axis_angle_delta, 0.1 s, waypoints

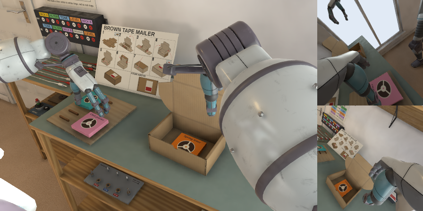R 577 -294 327, 20 8 -98, 91 35 22, 65, tips 21 15 153, 29 101 155, 6 101 154. L 580 199 120, 2 -1 -100, 5 100 -1, 119, tips 21 12 152, 30 -127 154, 6 -127 155. Base. Camera 56 -500 710, 66 47 -59, 54 -84 -6

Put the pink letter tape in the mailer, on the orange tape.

right position: 0.1 0.1 -0.1; rotation: -0.46 0.69 -0.56 0.4; gripper: 6.5; thumb: 0.0 0.0 0.0; index: 0.0 -0.1 0.0; middle: 0.0 0.0 0.0
left position: -0.6 1.9 -1.0; rotation: 0.68 0.73 -0.06 0.4; gripper: 11.9; thumb: 0.0 0.0 0.0; index: 0.0 0.0 0.0; middle: 0.0 0.0 0.0
base: 0.0 0.0 0.0
